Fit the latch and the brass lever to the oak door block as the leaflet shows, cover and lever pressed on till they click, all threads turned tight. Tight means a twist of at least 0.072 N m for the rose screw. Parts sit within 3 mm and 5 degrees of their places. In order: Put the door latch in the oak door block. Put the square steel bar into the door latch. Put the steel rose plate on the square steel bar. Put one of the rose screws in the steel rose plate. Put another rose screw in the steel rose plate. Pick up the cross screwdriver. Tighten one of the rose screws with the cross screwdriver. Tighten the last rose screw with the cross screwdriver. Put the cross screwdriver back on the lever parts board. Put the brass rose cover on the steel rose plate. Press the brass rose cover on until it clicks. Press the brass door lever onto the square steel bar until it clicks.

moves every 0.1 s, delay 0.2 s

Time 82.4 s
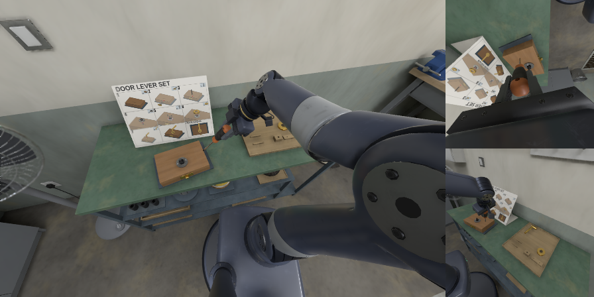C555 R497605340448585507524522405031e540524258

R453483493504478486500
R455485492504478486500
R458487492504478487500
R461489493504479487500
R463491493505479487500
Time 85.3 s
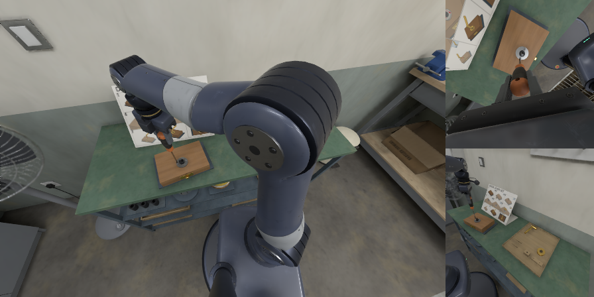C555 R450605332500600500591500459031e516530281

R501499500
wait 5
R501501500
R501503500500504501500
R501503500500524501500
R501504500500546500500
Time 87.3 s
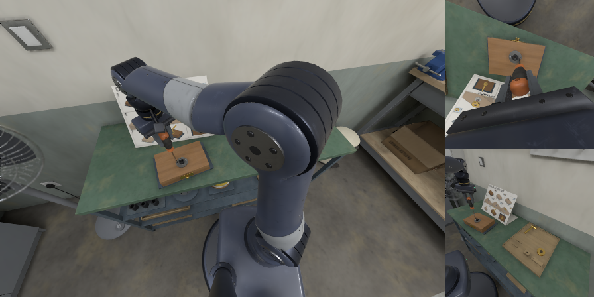C555 R451606331501600500426501433031e516530281

R500503499500558501500
R500503499500557501500
R500503499500557501500
R500503500499558501500
R500503500499557501500
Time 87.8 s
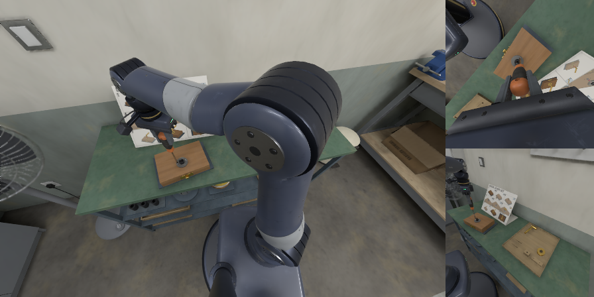C555 R451606331501600501406500533031e516530280

R499503500500558501500
R499503500500557501500
R500503500500558501500
R500503500500558501500
R500502500500554501500
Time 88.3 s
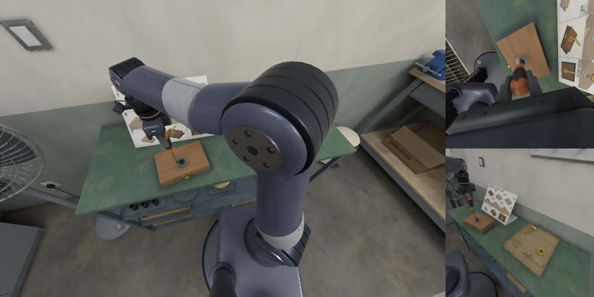C555 R450606331501600500485500599031e515530281

R500498500500534501500
R500494500500508501500
R501494500500478501500
R502497499500455501500
R502499499500446500500
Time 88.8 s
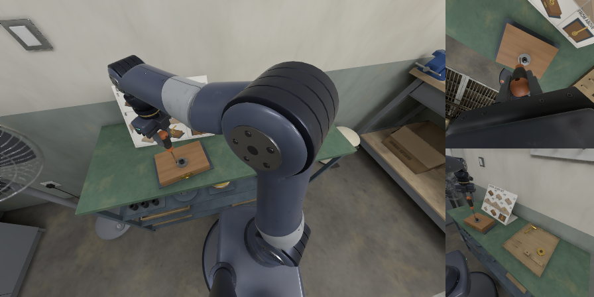C555 R450605331500600500539500592031e515530281

R501499499500444500500
R501499499500444500500
R502499499500444500500
R502500499501443500500
R502500499501443500500
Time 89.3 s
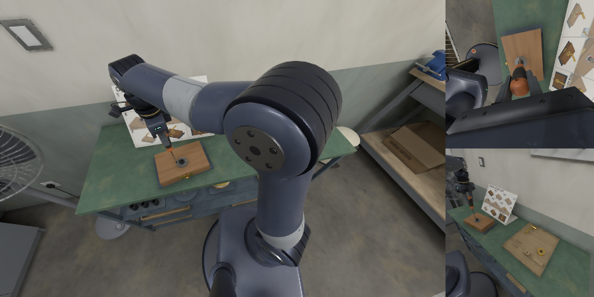C555 R450605331500600500441500581031e516530280

R502499499500443500500
R501499500500443500500
R501499501500443500500
R502500500500444500500
R502500500500444500500
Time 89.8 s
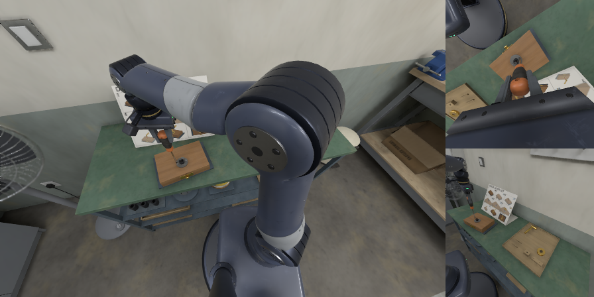C555 R451605331500600500401500485031e516530280

R502499500501443500500
R501499501501443500500
R501499500501444500500
R501499501500443500500
R501499500500443500500
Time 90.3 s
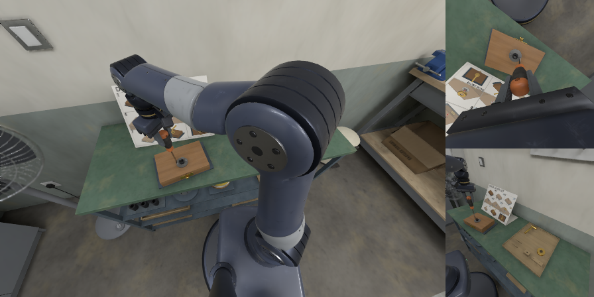C555 R451605331500600500465500406031e516530280

R500500500500443500500
R500500500501443500500
R501499500501443500500
R501499500501447500500
R501499500500467500500
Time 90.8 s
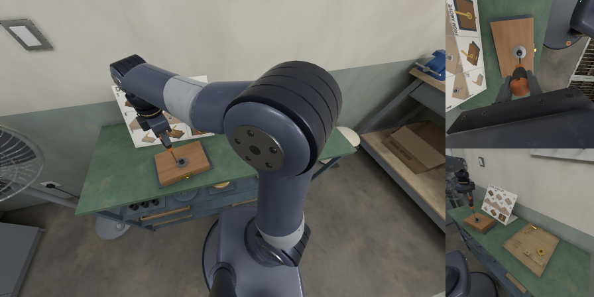C555 R451605332500600500567500426031e516530281

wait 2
R501499500500500500500
hold
R501500499
R501504499
R501506500500504500500
